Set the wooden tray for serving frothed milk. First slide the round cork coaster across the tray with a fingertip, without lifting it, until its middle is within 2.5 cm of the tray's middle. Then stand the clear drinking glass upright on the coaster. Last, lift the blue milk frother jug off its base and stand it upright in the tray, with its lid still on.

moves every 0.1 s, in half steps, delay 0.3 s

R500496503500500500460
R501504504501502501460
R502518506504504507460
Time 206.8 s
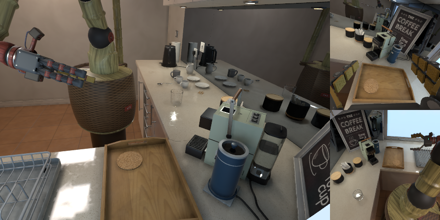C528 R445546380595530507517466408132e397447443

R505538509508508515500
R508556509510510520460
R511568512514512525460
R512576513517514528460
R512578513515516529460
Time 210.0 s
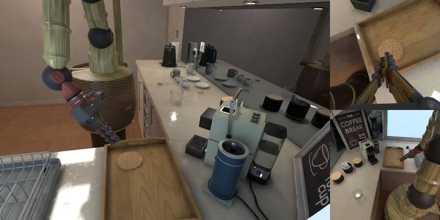C528 R457605387556583502490510401000e416454434

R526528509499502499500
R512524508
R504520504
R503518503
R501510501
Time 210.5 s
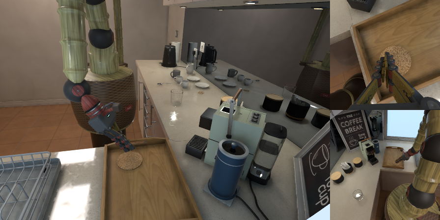C528 R469616389556583502489510401000e425462429

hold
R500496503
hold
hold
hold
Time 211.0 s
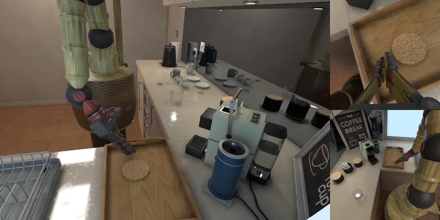C528 R469619389556583502489510401000e425465428

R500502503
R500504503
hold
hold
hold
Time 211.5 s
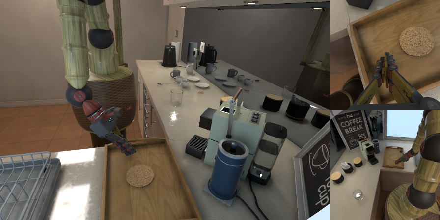C528 R469620389556583502489510401000e425466427

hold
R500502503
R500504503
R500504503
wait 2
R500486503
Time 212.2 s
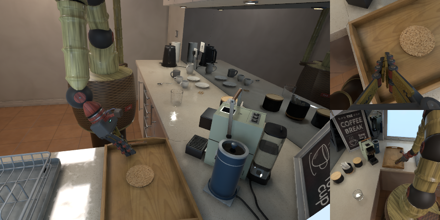C528 R469620389556583502489510401000e425466427

R501472499
R514466480
R526476463
R537486443
R544490432
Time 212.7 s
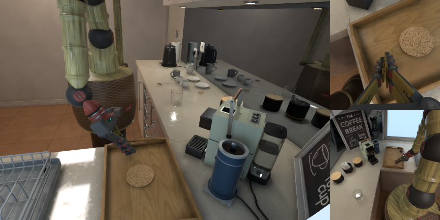C528 R470617388556583502489510401000e426463428

R542492433
R537494443
R526502463
R515510481
R507518496
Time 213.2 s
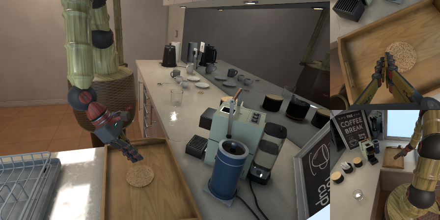C528 R479615374556583503489510401000e430467424

R503518500
R500512503
R500502503
hold
hold
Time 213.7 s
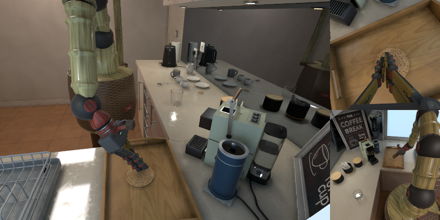C528 R483619368556583502489510401000e433472420

R504504499
R507508493
R510508491
R513508491
R515508490
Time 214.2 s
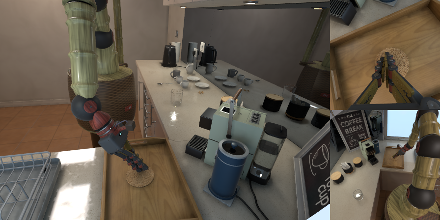C528 R483619367556583502489510401000e433473420

R513508491
R513508491
R512508492
R510508496
R504508502
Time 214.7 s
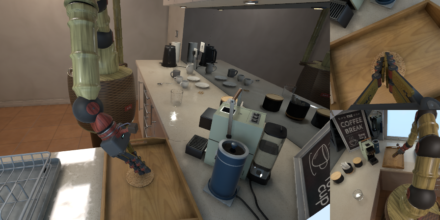C528 R486619364556583502489510401000e435474419

hold
hold
R501492504
R501478504499498499500
R498472507496492498500
R491476511490486498500
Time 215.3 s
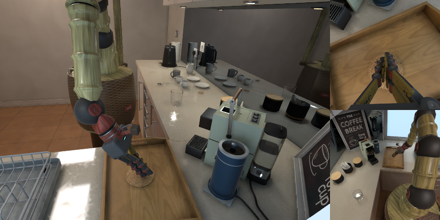C528 R487619363556583502489510401000e436475418

R488484513486482499500
R488492511484478500500
R490496509484476500500
R490498509483474499500
R491496511483474499500
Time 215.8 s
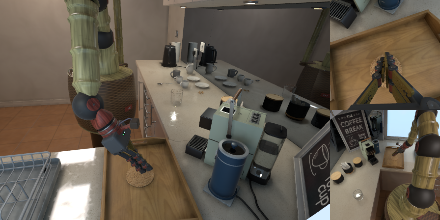C528 R486615364556583502500502400000e434471421

R489496512483476499500
R489494512483476499500
R489496512484476500500
R490496509484478500500
R492500509487480501500
